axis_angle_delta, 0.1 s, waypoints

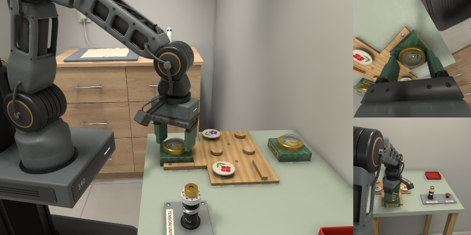R 446 -42 49, 1 1 -100, -95 31 0, 65. Base. Camera 542 -566 356, -16 89 -42, 98 17 0

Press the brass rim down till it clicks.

position: 0.0 0.0 0.4; rotation: 0.37 -0.93 0.01 0.3; gripper: 4.6
base: 0.0 0.0 0.0
